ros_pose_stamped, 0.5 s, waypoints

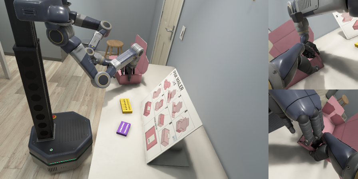R 491 -135 40, 2 -33 -94, -3 94 -33, 4, tips 16 34 123, 21 53 122, 4 55 123, -12 53 120, -28 58 109. L 414 -126 75, 47 -20 -86, -87 7 -49, 44, tips 15 -18 124, 21 -77 125, 4 -76 125, -13 -77 122, -28 -79 109. Base. Camera 117 -1091 660, 34 75 -56, 94 -32 15
right_pose: {position: {x: 0.4913, y: -0.1347, z: 0.0401}, orientation: {x: -0.015, y: 0.986, z: -0.168, w: 0.007}}
right_gripper: {position: 0.0043}
right_thumb: {thumb_x: 0.0158, thumb_y: 0.0343, thumb_z: 0.1229}
right_index: {index_x: 0.0210, index_y: 0.0528, index_z: 0.1222}
right_middle: {middle_x: 0.0045, middle_y: 0.0545, middle_z: 0.1226}
right_ring: {ring_x: -0.0121, ring_y: 0.0532, ring_z: 0.1204}
right_little: {little_x: -0.0276, little_y: 0.0577, little_z: 0.1094}
left_pose: {position: {x: 0.4141, y: -0.1260, z: 0.0751}, orientation: {x: -0.637, y: 0.724, z: -0.238, w: 0.114}}
left_gripper: {position: 0.0442}
left_thumb: {thumb_x: 0.0152, thumb_y: -0.0176, thumb_z: 0.1241}
left_index: {index_x: 0.0213, index_y: -0.0771, index_z: 0.1255}
left_middle: {middle_x: 0.0041, middle_y: -0.0764, middle_z: 0.1253}
left_ring: {ring_x: -0.0127, ring_y: -0.0774, ring_z: 0.1216}
left_little: {little_x: -0.0277, little_y: -0.0788, little_z: 0.1092}
base: {forward: 0.0000, left: 0.0000, turn_left: 0.000}

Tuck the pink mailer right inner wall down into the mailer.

right_pose: {position: {x: 0.4907, y: -0.1352, z: 0.0299}, orientation: {x: -0.015, y: 0.984, z: -0.176, w: 0.003}}
right_gripper: {position: 0.0004}
right_thumb: {thumb_x: 0.0166, thumb_y: 0.0479, thumb_z: 0.1190}
right_index: {index_x: 0.0208, index_y: 0.0513, index_z: 0.1223}
right_middle: {middle_x: 0.0044, middle_y: 0.0562, middle_z: 0.1237}
right_ring: {ring_x: -0.0123, ring_y: 0.0531, ring_z: 0.1212}
right_little: {little_x: -0.0275, little_y: 0.0583, little_z: 0.1094}
left_pose: {position: {x: 0.4150, y: -0.1251, z: 0.0605}, orientation: {x: -0.639, y: 0.724, z: -0.234, w: 0.113}}
left_gripper: {position: 0.0438}
left_thumb: {thumb_x: 0.0154, thumb_y: -0.0176, thumb_z: 0.1241}
left_index: {index_x: 0.0209, index_y: -0.0750, index_z: 0.1253}
left_middle: {middle_x: 0.0041, middle_y: -0.0763, middle_z: 0.1254}
left_ring: {ring_x: -0.0128, ring_y: -0.0772, ring_z: 0.1215}
left_little: {little_x: -0.0276, little_y: -0.0785, little_z: 0.1093}
base: {forward: 0.0000, left: 0.0001, turn_left: 0.000}
